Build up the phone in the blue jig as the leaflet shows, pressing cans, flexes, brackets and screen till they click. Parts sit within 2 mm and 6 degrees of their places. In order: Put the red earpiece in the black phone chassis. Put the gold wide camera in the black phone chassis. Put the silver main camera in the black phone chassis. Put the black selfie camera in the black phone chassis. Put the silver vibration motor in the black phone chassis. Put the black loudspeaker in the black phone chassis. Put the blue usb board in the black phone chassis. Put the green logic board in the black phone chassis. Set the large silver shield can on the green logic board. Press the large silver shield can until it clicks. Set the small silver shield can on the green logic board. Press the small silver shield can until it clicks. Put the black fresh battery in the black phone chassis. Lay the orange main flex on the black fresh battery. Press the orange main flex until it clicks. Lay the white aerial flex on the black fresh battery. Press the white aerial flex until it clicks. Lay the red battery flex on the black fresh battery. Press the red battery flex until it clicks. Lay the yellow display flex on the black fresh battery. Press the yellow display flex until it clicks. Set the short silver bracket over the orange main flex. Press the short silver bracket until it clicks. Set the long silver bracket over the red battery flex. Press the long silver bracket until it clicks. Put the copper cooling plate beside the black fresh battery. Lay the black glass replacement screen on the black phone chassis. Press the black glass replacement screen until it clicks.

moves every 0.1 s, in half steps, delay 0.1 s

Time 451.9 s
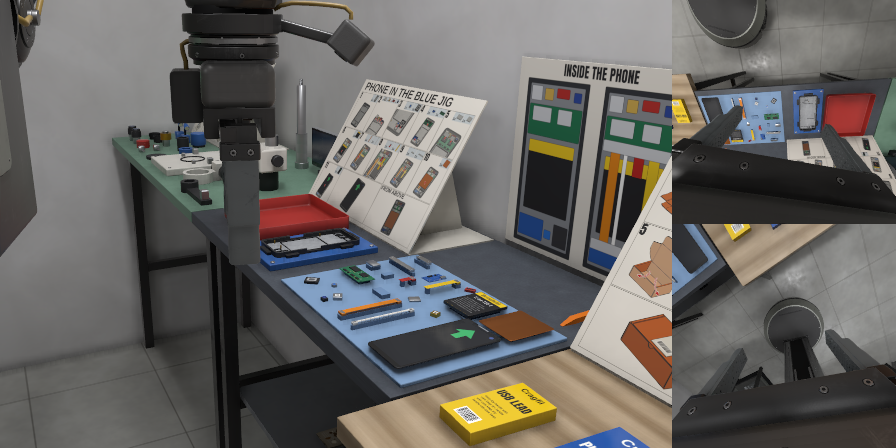C517 R480536375500600500520500402110e509447324 L465516496500600500480500598110e403433492

hold
R502498486500502500500
R507494466500506500500
R513490439500514500500
R520488413500518500500 L500498497
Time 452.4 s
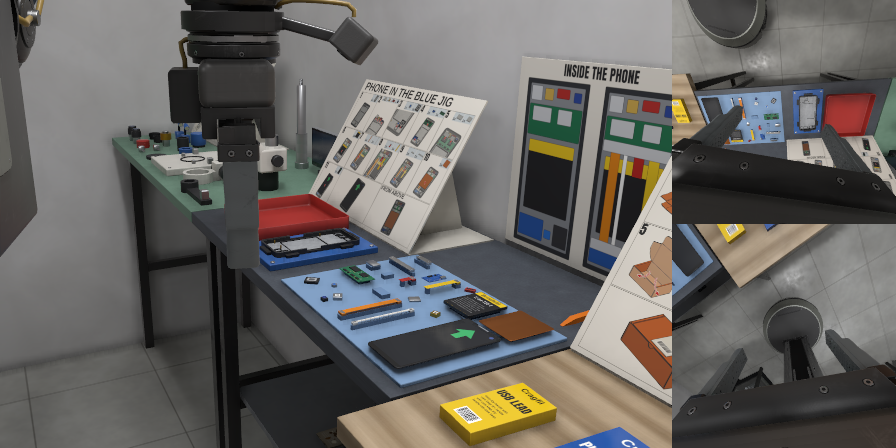C517 R481535368500600500516500401110e511446317 L465516496500600500480500598110e403434493

R522486396500522500500
R523484389500522500500
R520484401500520500500e501490390
R515488424499516501500e495492414
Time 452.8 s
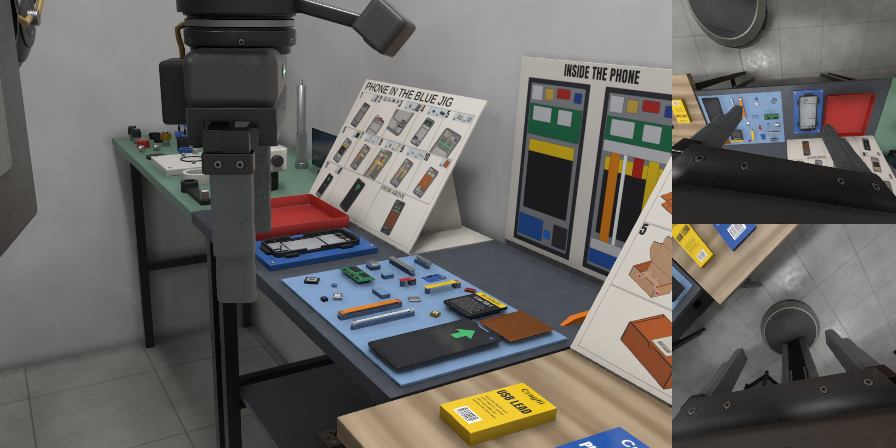C517 R485532348500600501501501400110e514445295 L465515495500600500480500598110e403434493

R512492440499514501500e493494428
R512492446497512500500e463456436
R508496453e413398458
R504496466497506500500e372362491
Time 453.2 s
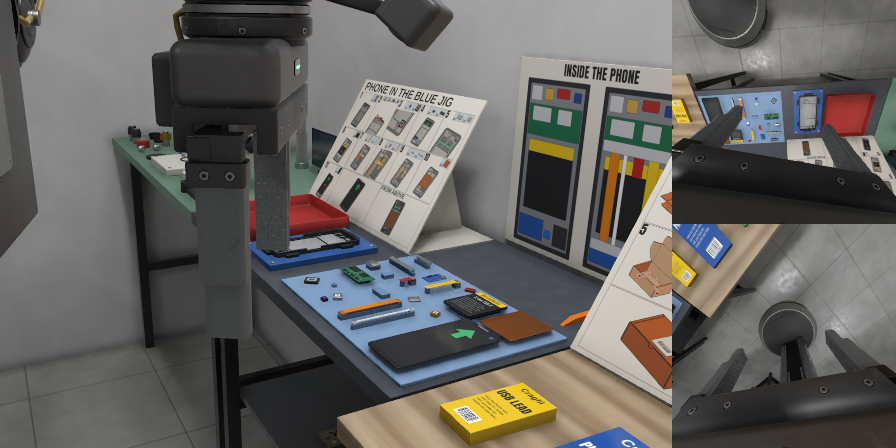C517 R488531336500600500493500400110e506435282 L466516496500600500480500598110e403433493

R499496475499504501500e350362531
R500498476497504503500e333372572
R509492478501506501500e342402589
R512490487504508498500e399448560
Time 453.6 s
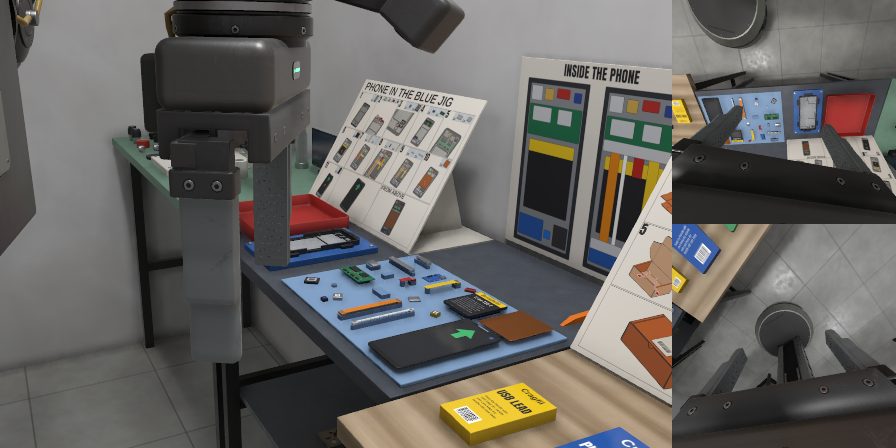C517 R488530331499600498490498400110e474410294 L465516496500600500480500598110e403433492

R508492494e458482522
hold
hold
hold
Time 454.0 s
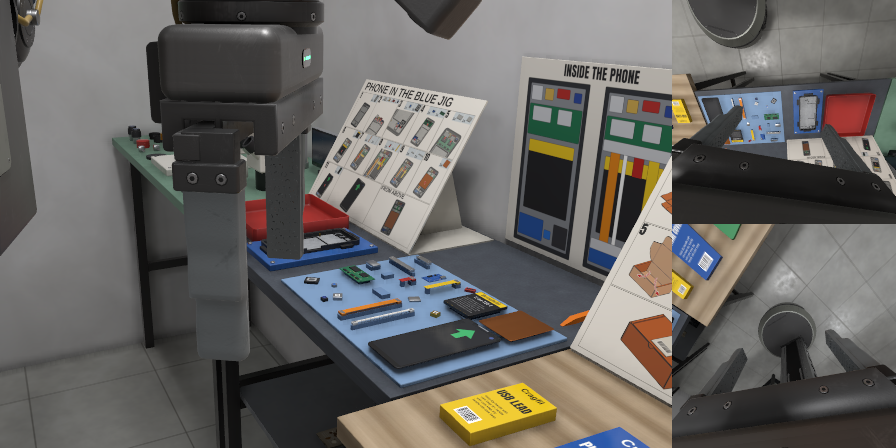C517 R489529330500600500488500401110e469408297 L465515495500600500480500598110e403433493

hold
hold
hold
hold
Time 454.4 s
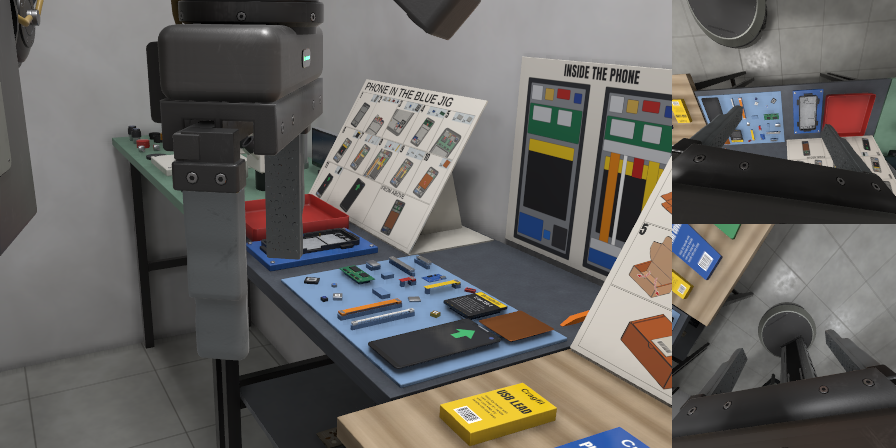C517 R489529331500600500488500401110e469408297 L465516496500600500480500598110e403433493

hold
hold
R500500500 B506500507
B519500523
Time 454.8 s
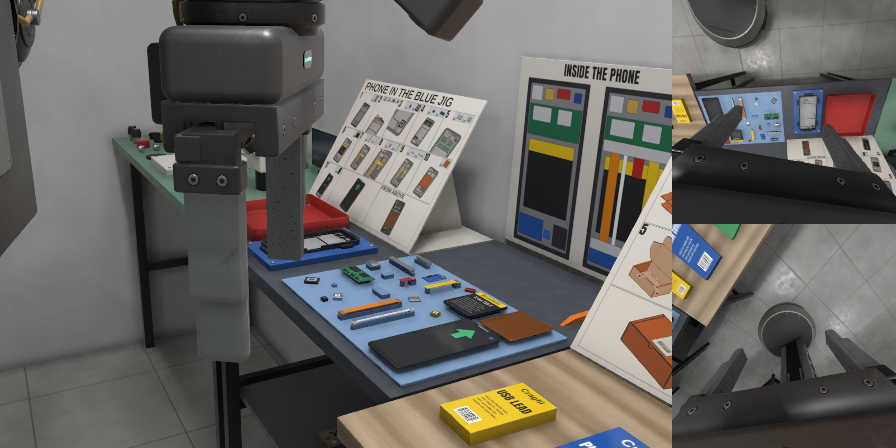C517 R490529331500600500488500401110e470408297 L465515496500600500479500598110e403433493

B532501541
R509504505499498501500 L507504504 B540502552
L507506507 B539502549
B531501537
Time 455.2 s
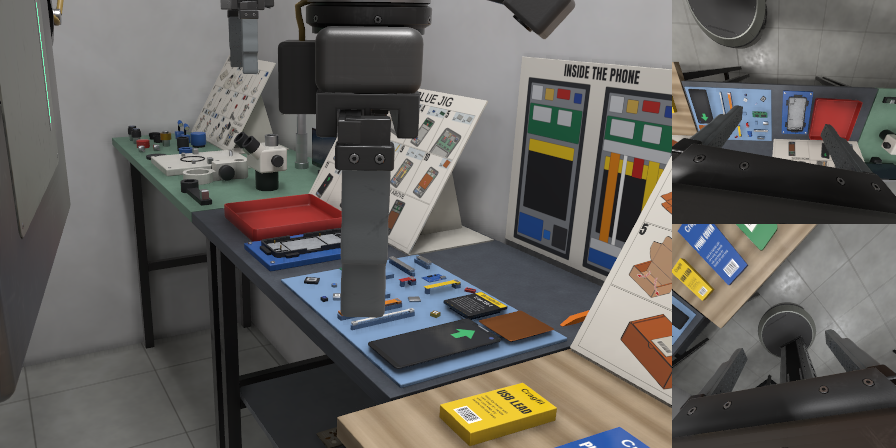C517 R508530347499600500503500400110e492408311 L461516507500600500466500594110e399434495

R494496497 B515500518
L491494492
R491496489
hold
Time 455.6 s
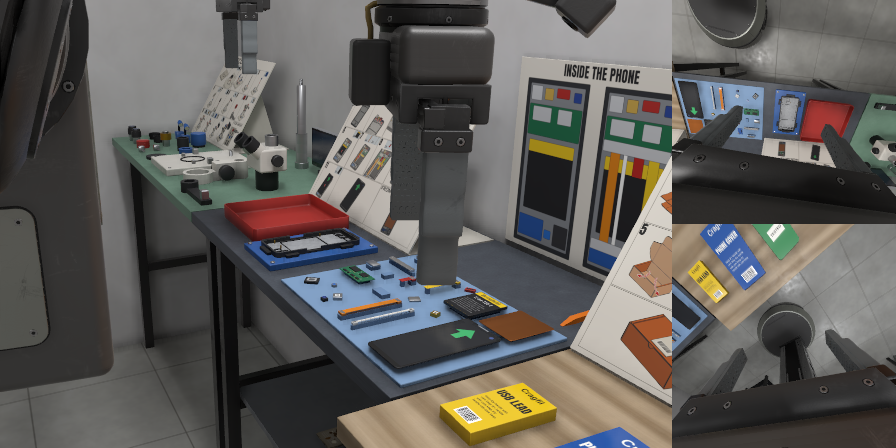C517 R510529351500600500506500400110e497408314 L458515509500600500463500593110e398434496

L506502503
hold
hold
hold
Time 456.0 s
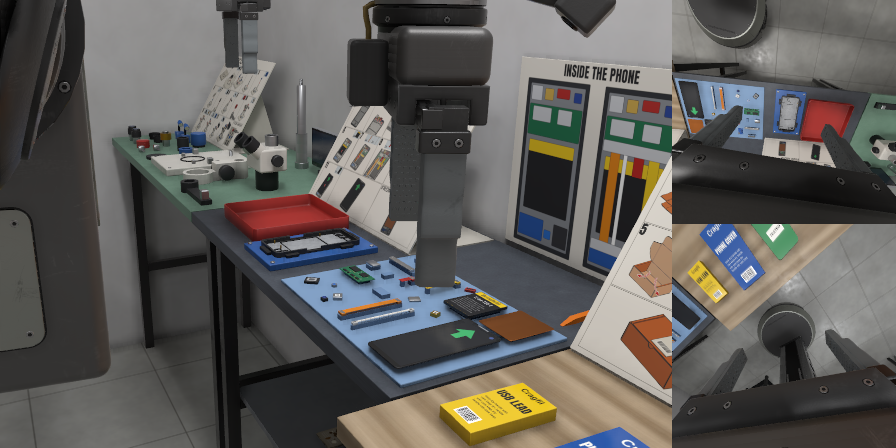C517 R511530352500600499506499400110e497408314 L459516510500600500463500593110e398433496

hold
hold
hold
hold
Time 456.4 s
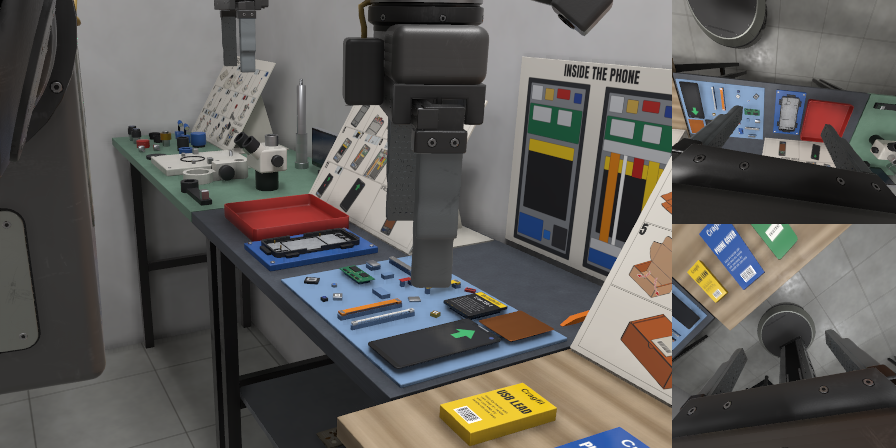C517 R511529351500600500506500400110e497408314 L459516510500600500463500593110e398433496

L497500500
L494502500499498499500
L489506503497496497500
L485512508496494496500
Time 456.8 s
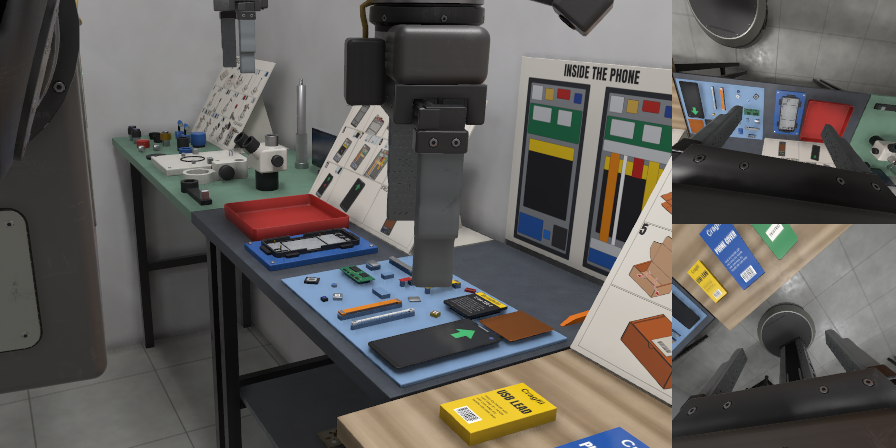C517 R511529351500600500506500400110e497408314 L458516510501600499462501593110e397435497

L479520511494492495500
L475526510493492493500e460532514
L471532508491490492500e454540515
L471540506490490491500e451548518
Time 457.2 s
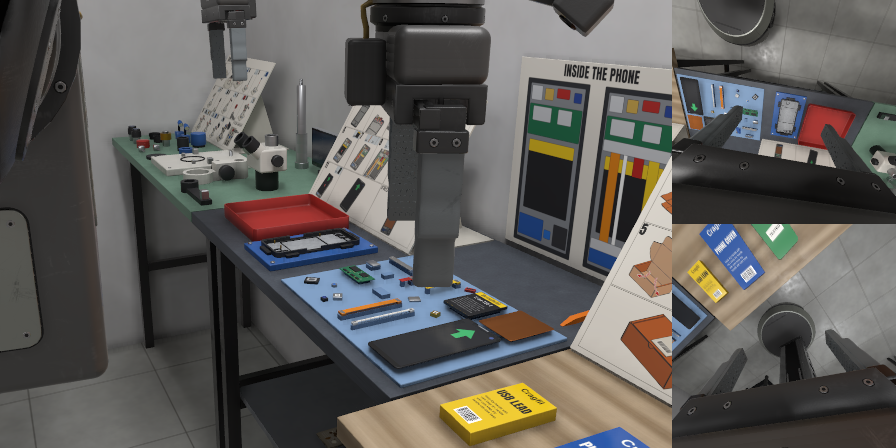C517 R511530351500600500506500400110e497408314 L453521512506600494457508590110e389441500

L475550501488490489500
L480556495485490489500
L487566488481492488500
L495572479481496488500e464592530
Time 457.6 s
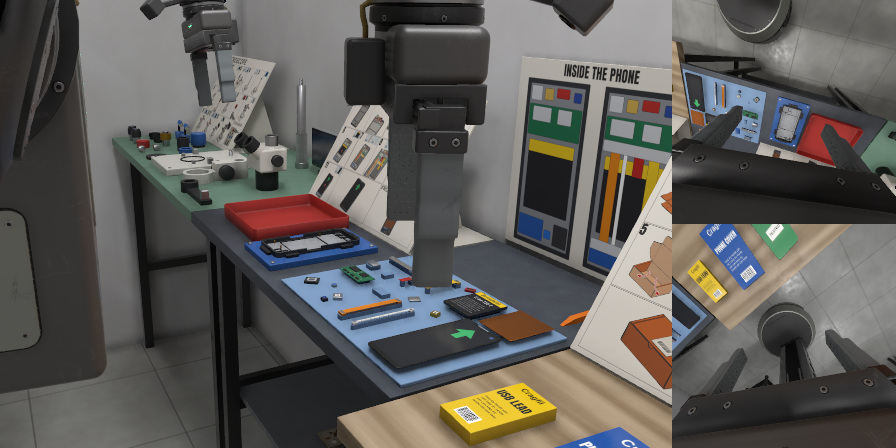C517 R511529351500600500506500400110e497408314 L449532511515598484452521585110e379455505

L507576469480498490500e476598532
L519578458480502490500e489604533
L532578448478506488500e504604531
L545576436478510488500e520608532
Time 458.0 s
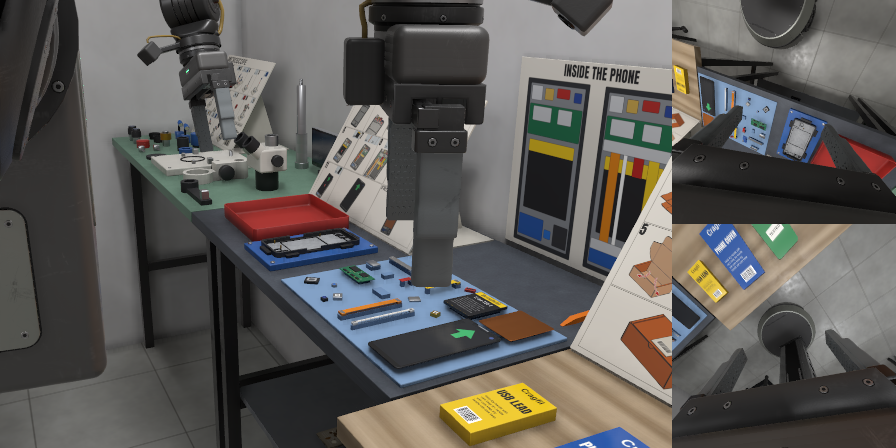C517 R511529351500600500506500400110e497408314 L452548503522593470456537582110e376476511

L556570427480514490500e540604531
L564562418484520491500e558598531
L570552412486526492500e573588529
L572542406488530492500e587576526
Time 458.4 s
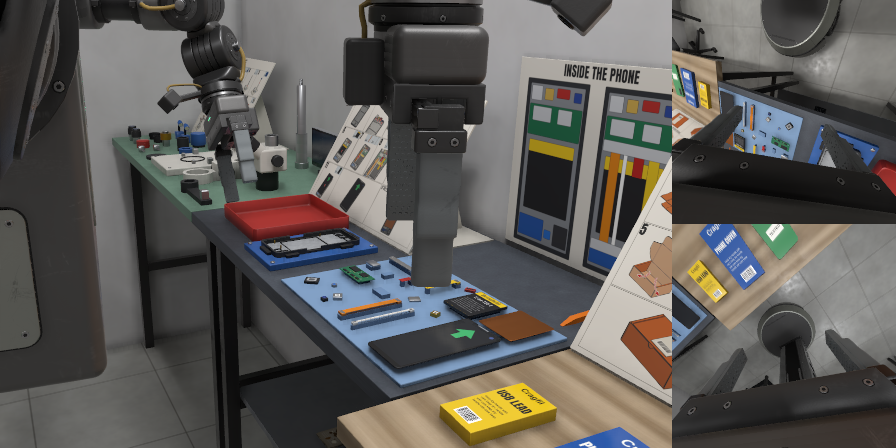C517 R511529351500600500506500400110e497408314 L464561487523587456469550581110e387496517

L572532403493532493500e599558520
L568522408500534494500e613538516
L561514412505536494500e618524510
L556510418508536494500e621506505
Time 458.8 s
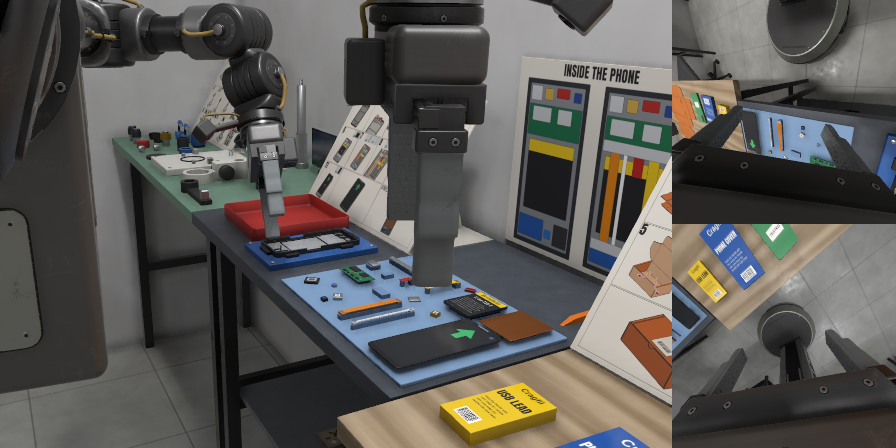C517 R511529351500600500506500400110e497408314 L479567468515585449492552585110e409505521

L549504428513536495500e616486498
L541500440517536496500e616468492
L533498452520536496500e610458487
L527496465522532496500e600452483
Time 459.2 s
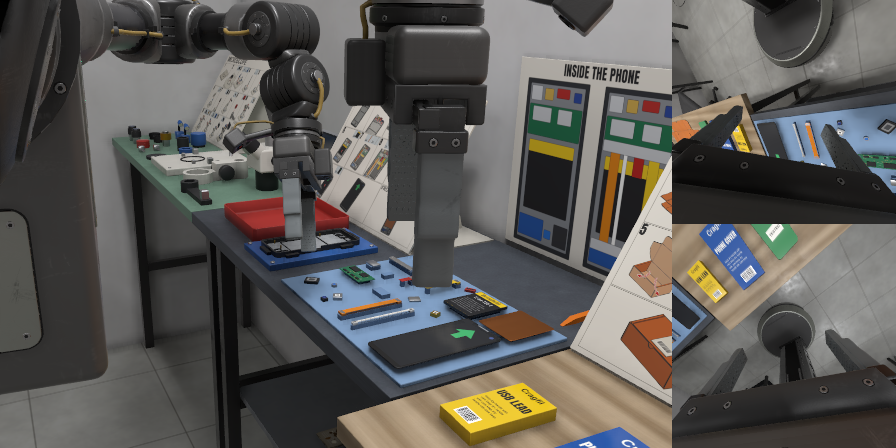C517 R511530351500600500506500400110e497408314 L487567456505590456516542589110e433500519

Re501500501 L524494476525530496500e592442476
L519492488528528499500e588434469
L517490499528524499500e575432466
L514486505527522497500e562432465
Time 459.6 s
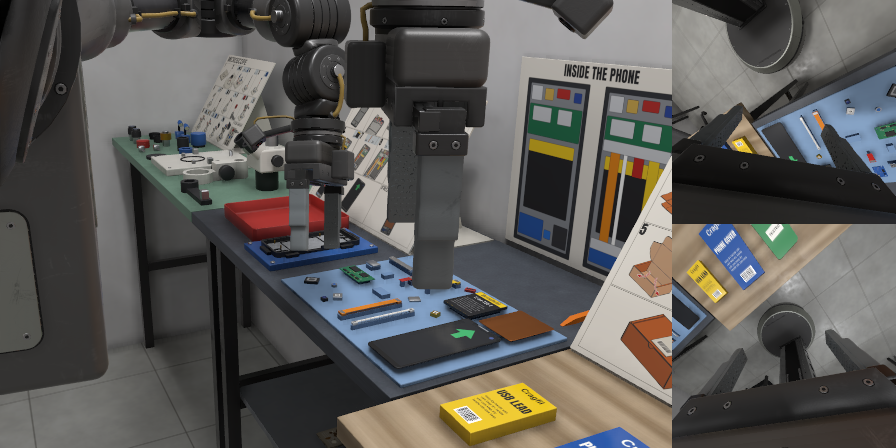C517 R511530351500600500506500400110e496408314 L492566453500596473534525591110e450488514

L512488511527518497500e552434467
L509488517525514496500e541444470
L509486519523512499500e534448472
L508488518520510499500e529452472
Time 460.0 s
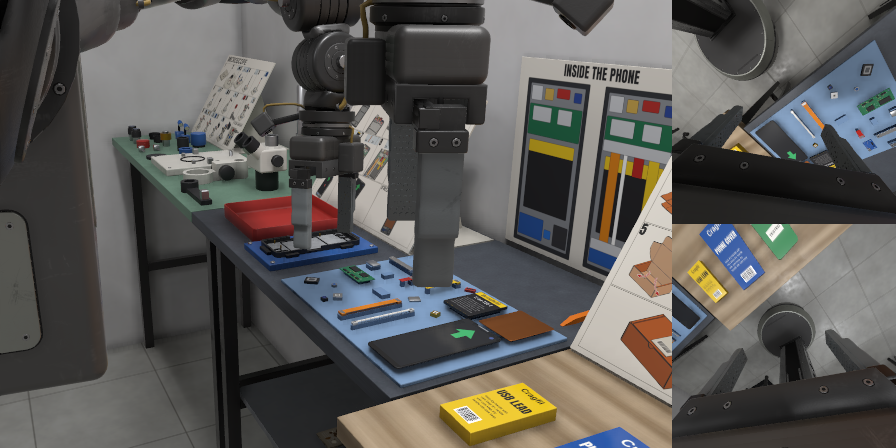C517 R511529351500600500506500400110e497408314 L494563456499600491544509589110e459476508

L506490514515508498500e520462478
L503490511511506500500e512474487
L503494508508504500500e511482488
hold
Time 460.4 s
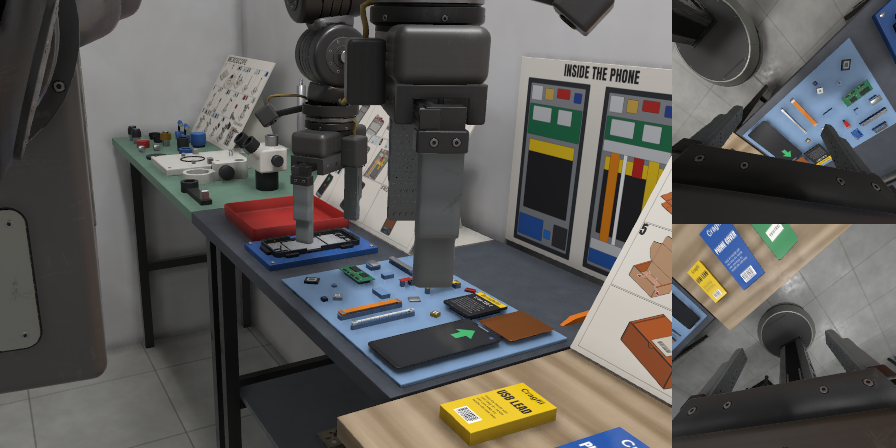C517 R511530351500600500506500400110e497408314 L495562458500600500548500588110e462470504

hold
hold
L510498507500500500460
L525498514500500500460
L545500525500500500460
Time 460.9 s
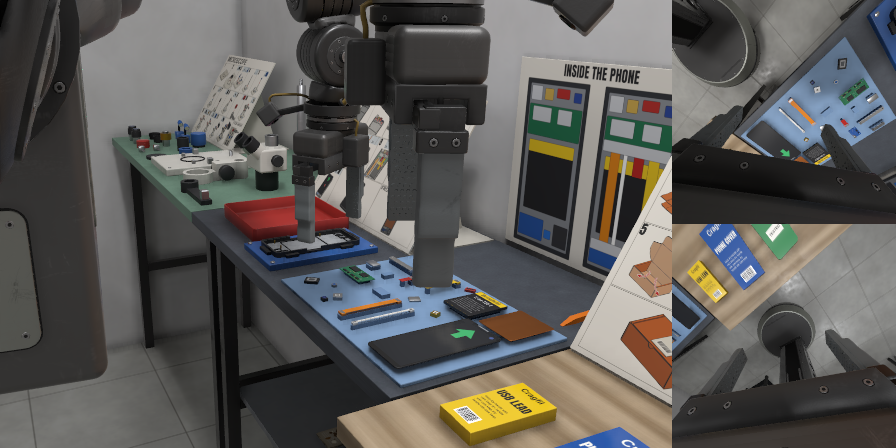C517 R511529351500600500506500400110e497408314 L496561459500600500548500587106e463470504

L565504535500500500460
L581508545500500500460
L591512548500500500460e532512483
L594516551500500500460e539510476
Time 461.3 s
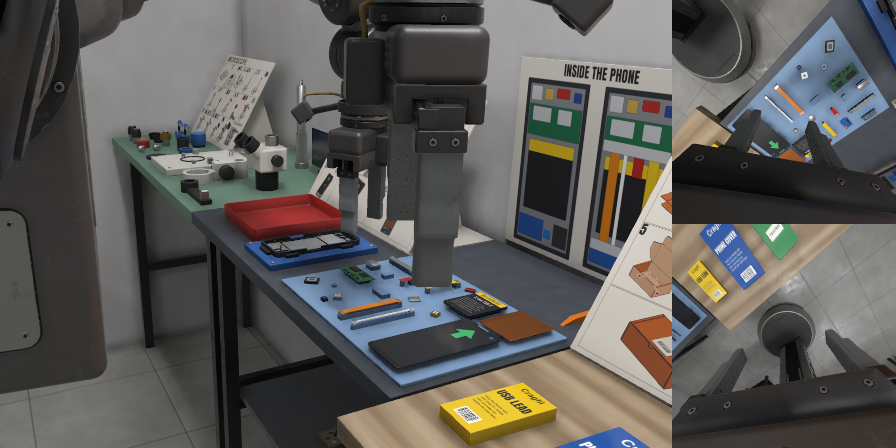C517 R511529351500600500506500400110e497408314 L510562467500600500549500587048e467472502

L594522551501500499473e547516470
L593530550e550522467
L591536548e554530462
L588548549e558542458
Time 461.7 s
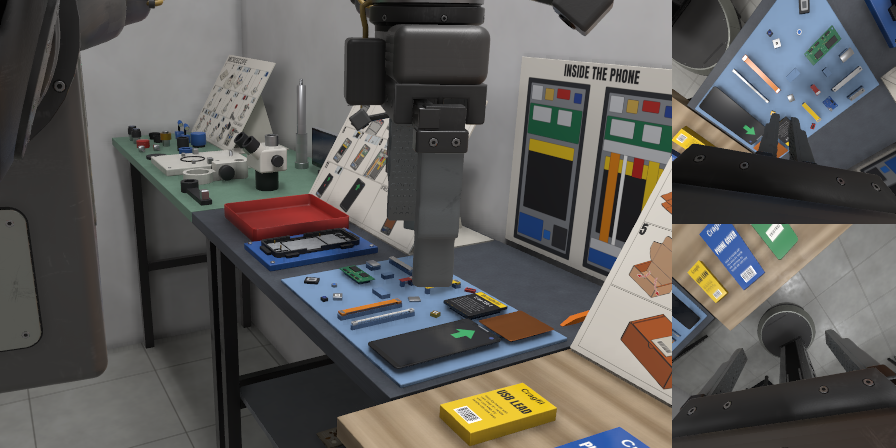C517 R511529351500600500506500400110e497408314 L529567477499600500549500587014e477476495

L581558545e560550452
L568568535e553554454
L554572527
L535570518
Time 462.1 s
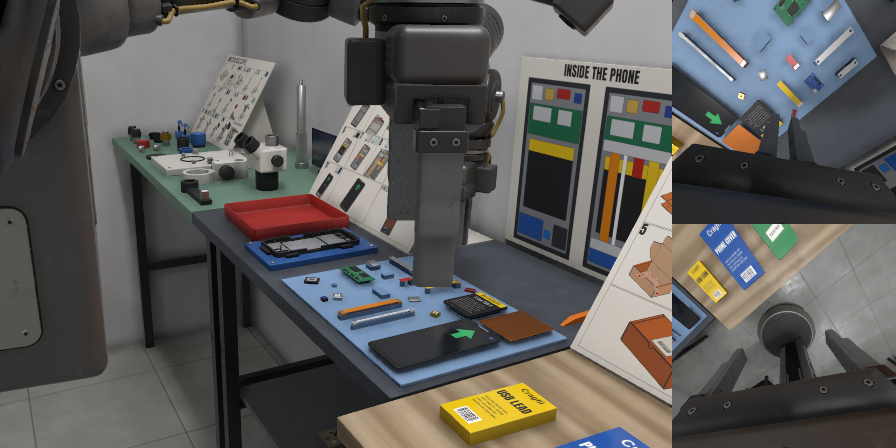C517 R511530351500600500506500400110e497408314 L544579485499600500549501587014e488487485

L519558509
L507544504
L503530500
L501514499
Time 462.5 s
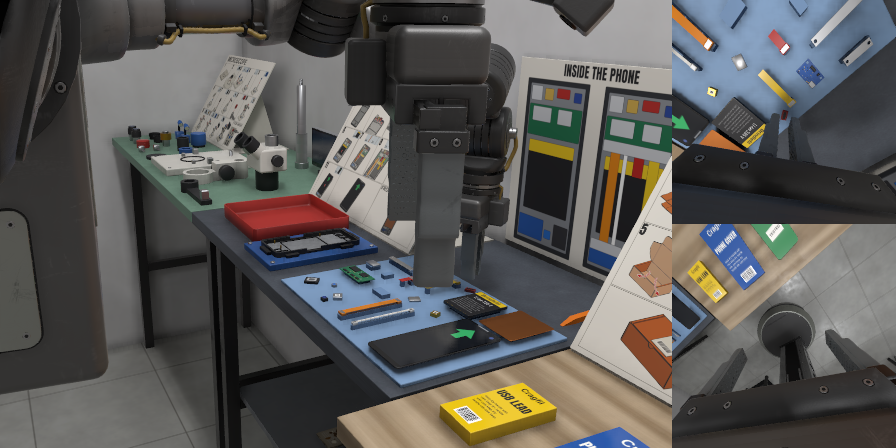C517 R511529351500600500506500400110e497408314 L547590487500600500548500587014e491495482

L501504499499500499500
hold
hold
hold
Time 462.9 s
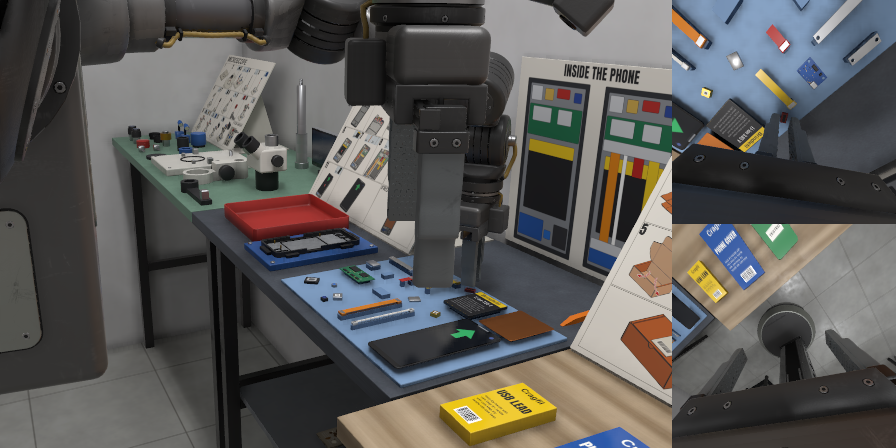C517 R511529351500600500506500400110e497408314 L548591487500600500548500587014e491495482

L500508500
L500516500
L500518500
L500512500e503518500
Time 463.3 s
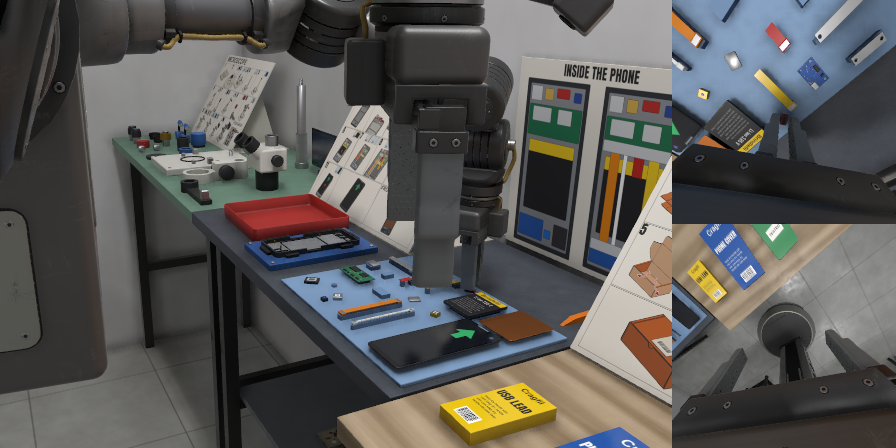C517 R511530351500600500506500400110e497408314 L548594487500600500548500587014e491497482

L500506500
hold
hold
L499500499
L499500499501500501494
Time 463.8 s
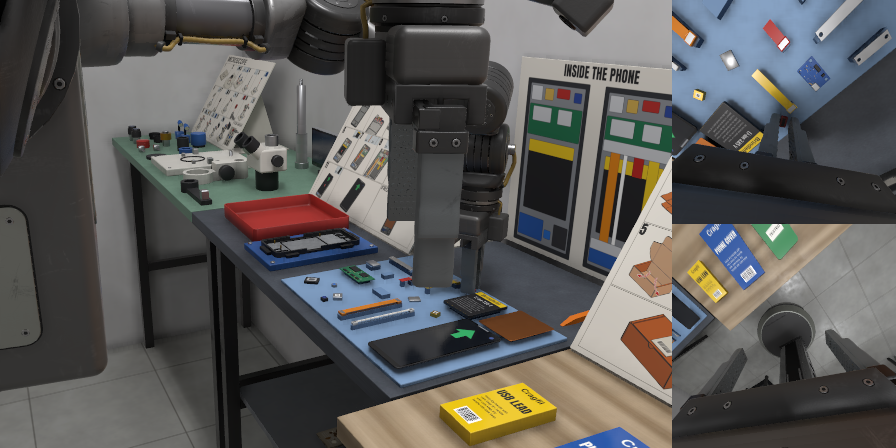C517 R511530351500600500506500400110e497408315 L548595487500600500548500587014e491499482

L500500500
L500500500500500500500
hold
hold
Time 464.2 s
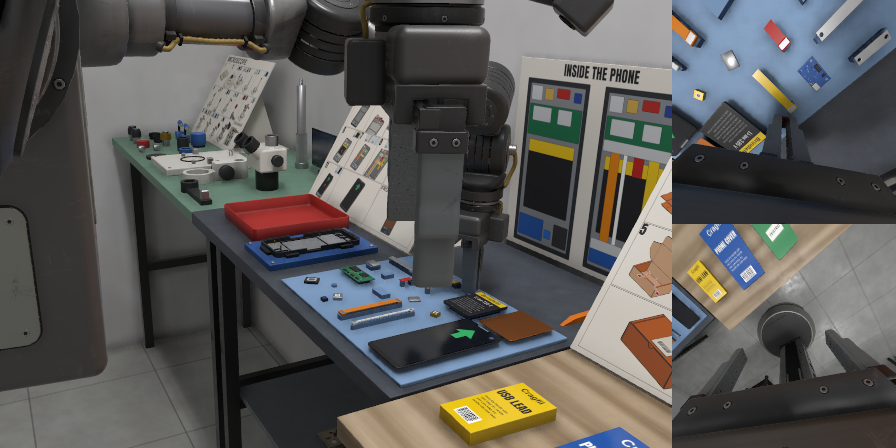C517 R511530351500600500506500400110e497408315 L548595487500600500548500587008e492499481

hold
hold
L500490500
L497482500
L480474498
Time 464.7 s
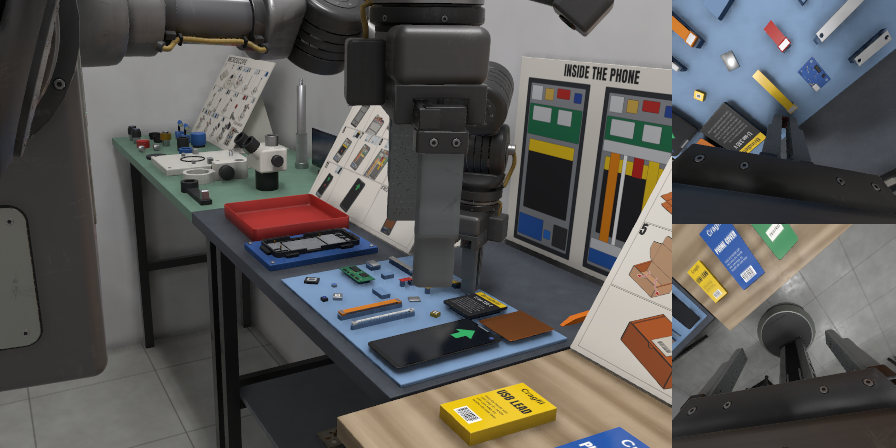C517 R511530351500600500506500400110e497408315 L548594487500600500548500587008e491498482

L459472495
L430476496
L409486493
L396496492e422484573
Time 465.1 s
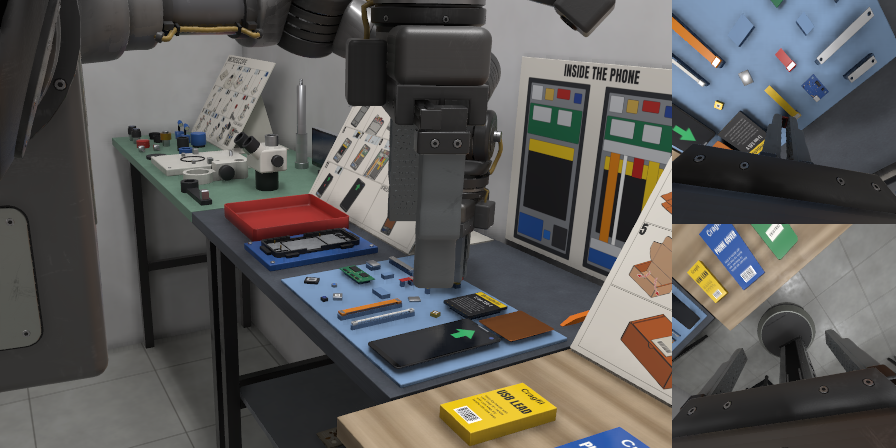C517 R511530351500600500506500400110e497408315 L538589486500600500548500588008e480492494

L395502490e424486566
L399506492
L405510491
L419516494
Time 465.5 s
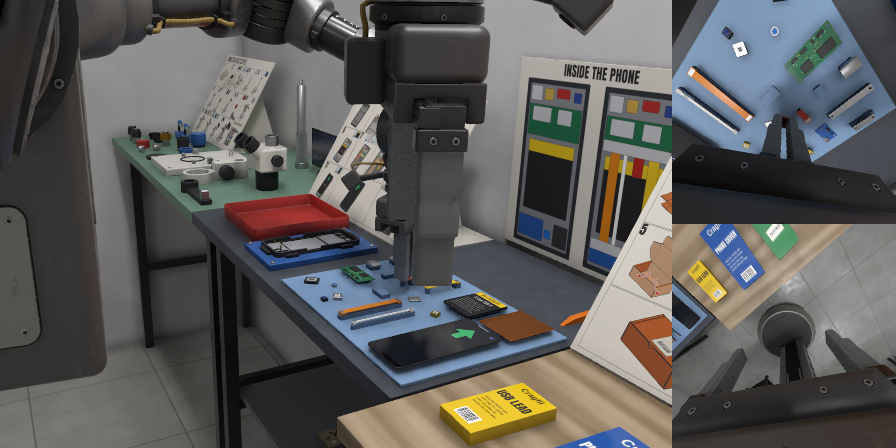C517 R511529351500600500506500400110e497408315 L517589485501600500548499588008e466491506

L437518494
L460520496
L479520497
L493514499
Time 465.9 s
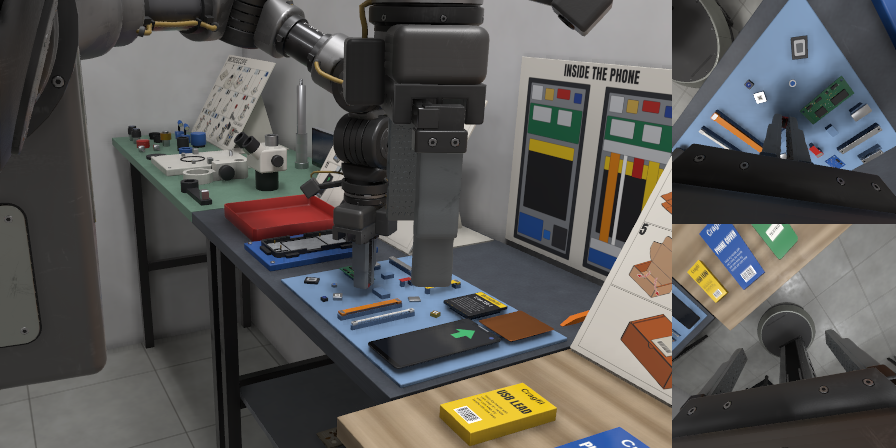C517 R511529351500600500506500400110e497408315 L506593484500600500548500588008e460494510

L499508499
L500504500
L500502500500500500505
hold
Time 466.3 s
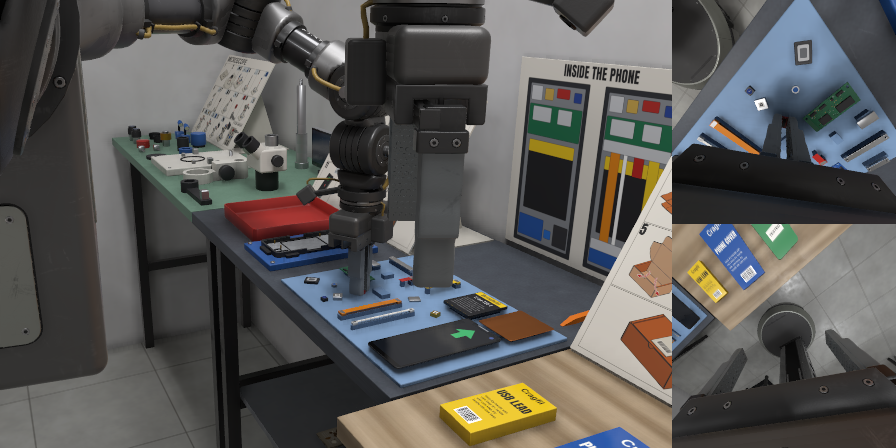C517 R511529351500600500506500400110e497408315 L506595483500600500548500588008e460494510

hold
hold
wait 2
L500486500
L500474500500502500500
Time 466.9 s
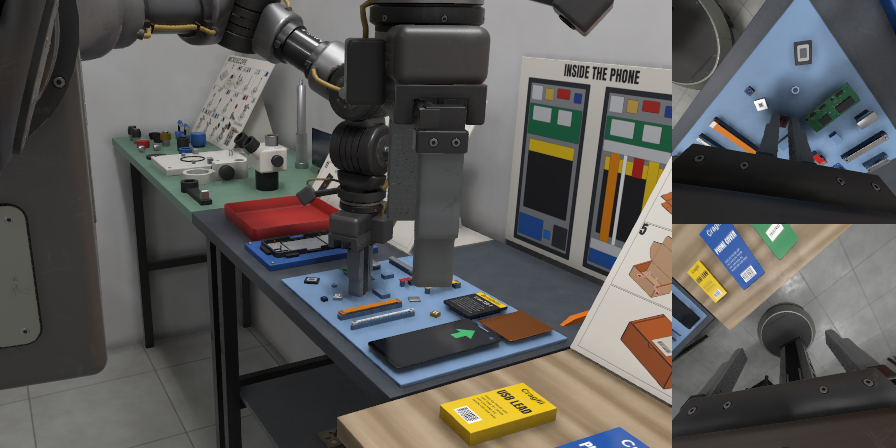C517 R511530351500600500506500400110e497408315 L506594483500600500548500587013e460494510

L500472500500512500500
L499482499500522500508e501478499
Re497502497 L499492499500532500500e503484497
L499496499500536500500
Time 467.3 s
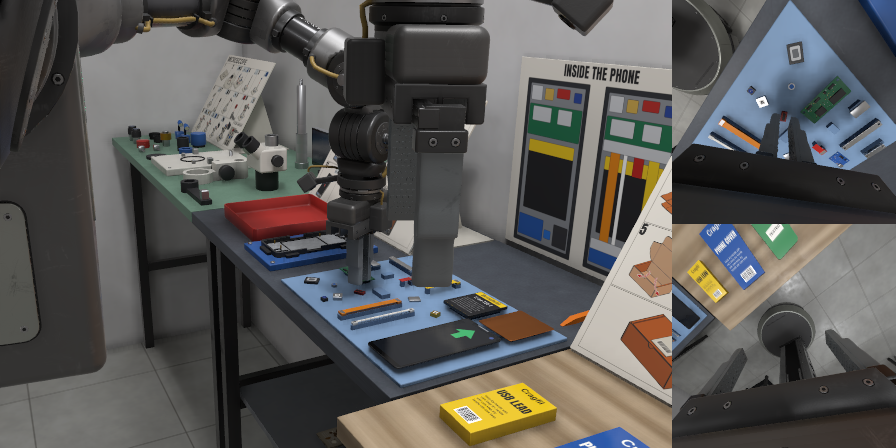C517 R511529351500600500506500400110e498407315 L505590483500600500560500580022e460490510

L499498499500540500500
L500496500500540500500
L499500499500540500500
L501500499500538500500
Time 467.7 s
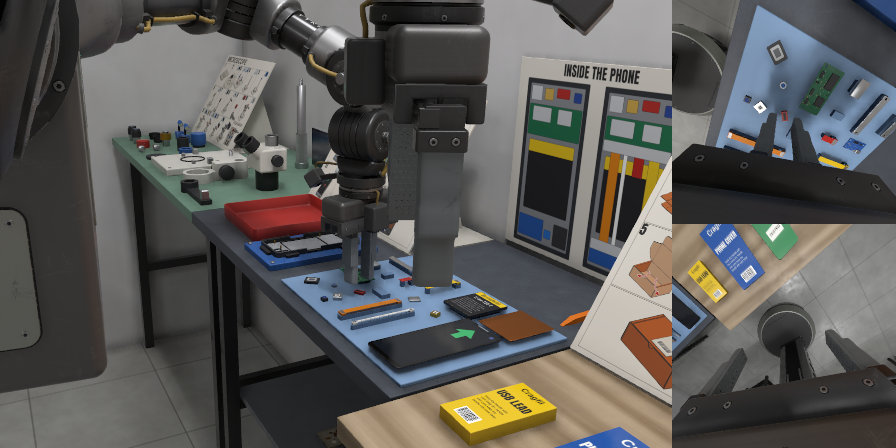C517 R511529351500600500506500400110e497408314 L505590483500600500580500561021e460490510

L500500497500538500500
L500500500500540500500
L499500499500540500500
L499500499500538500500
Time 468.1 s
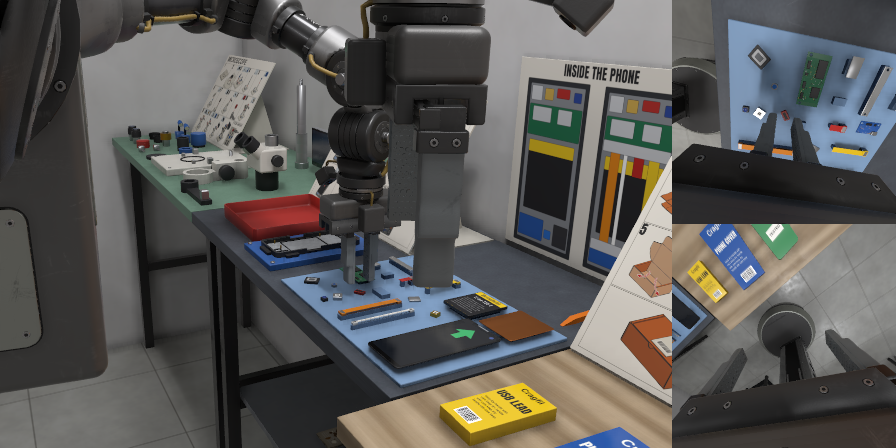C517 R511529351500600500506500400110e497408314 L505590483500600500593500536021e460489509

L500500497500540500500e507488495
L501500499500540500500
L501498499500538500500
L499500499500538500500e494508503
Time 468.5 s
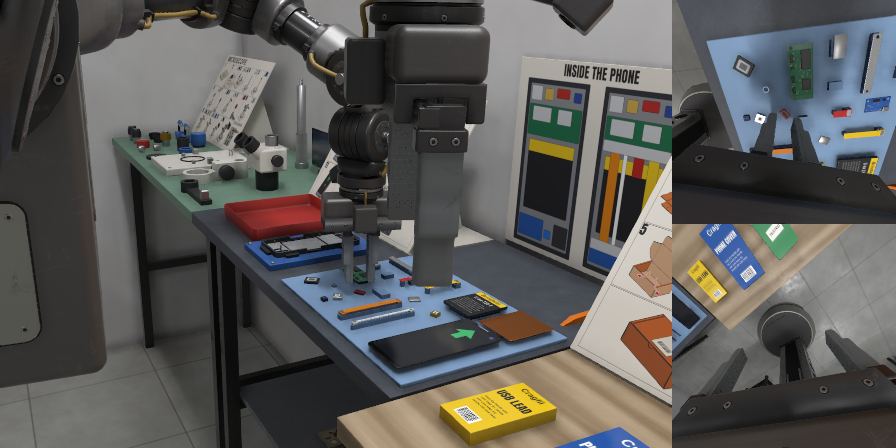C517 R511530351500600500506500400110e497408315 L505590483500600500600500509021e461487509

L499500499500538500500
L497502500500540500500
L500498500500540500500
L499500499500538500500
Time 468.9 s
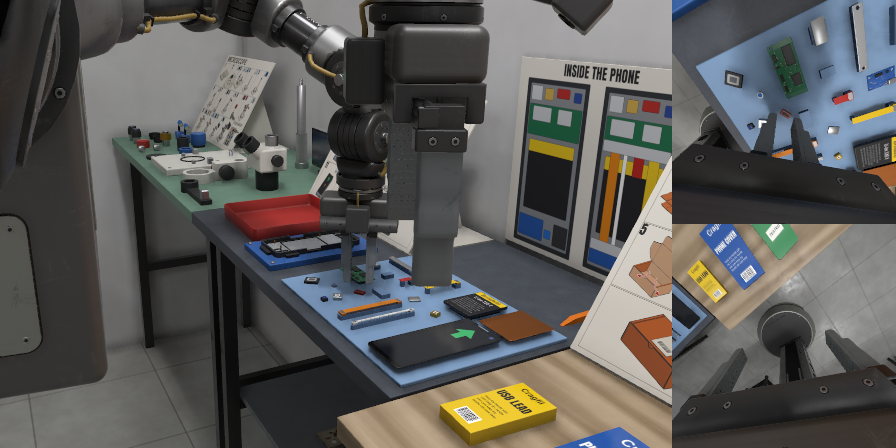C517 R511529351500600500506500400110e496408314 L505590483500600500598500482021e460488509

L499502499500536500500
L499502499500536500500
L500502500500530500500
L501502499500524500500
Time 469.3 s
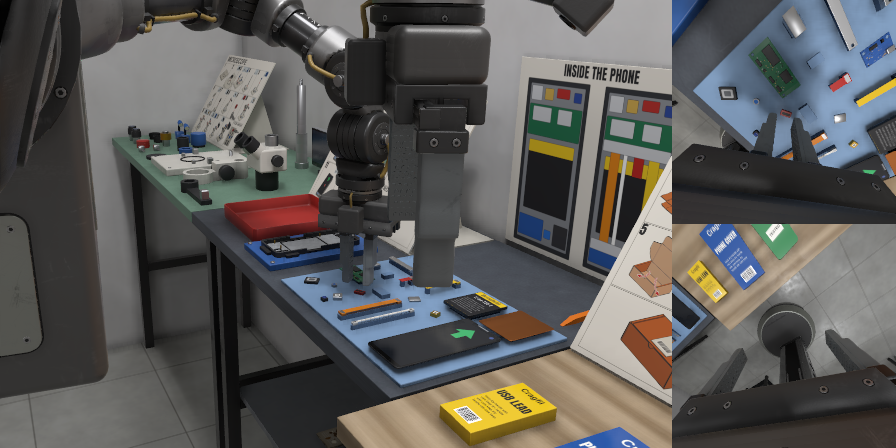C517 R511529351500600500506500400110e496408314 L505590482500600500591500458021e461488509

L501504499500514500500
L500506500500508500500
hold
hold
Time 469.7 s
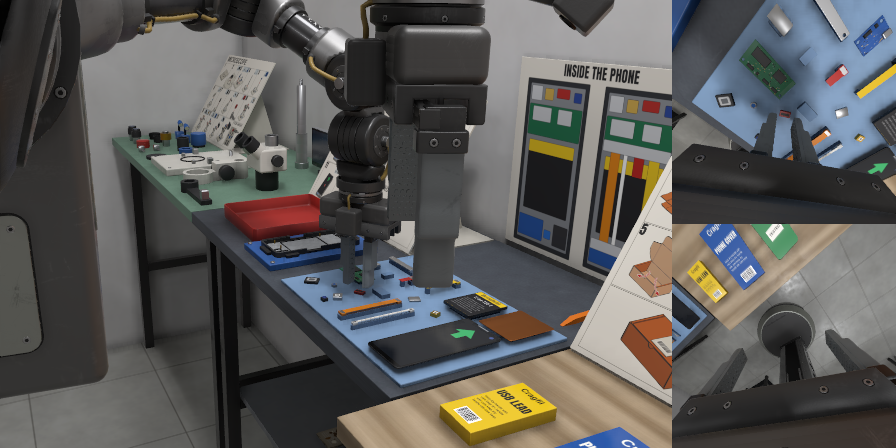C517 R511530351500600500506500400110e496408314 L505591482500600500587500452021e461488509

hold
L500506500
L501512499
L501516499
L499514499
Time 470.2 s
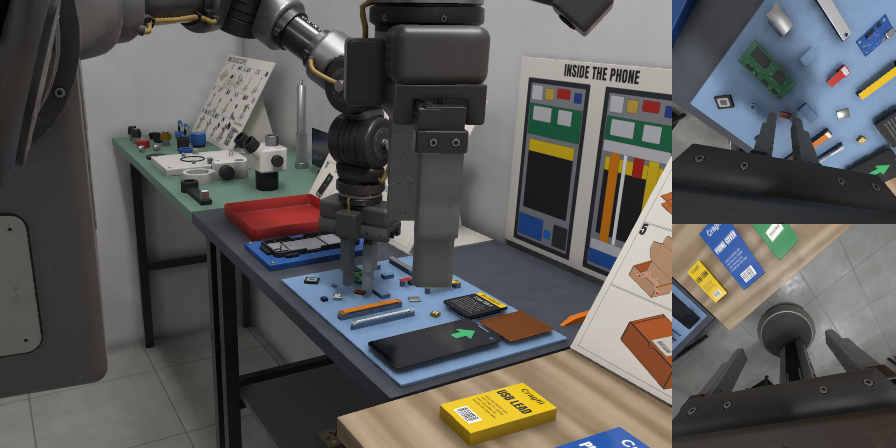C517 R511529351500600500506500400110e496408314 L505593482500600500588500452021e462490508

L500510500
L500506500
hold
hold
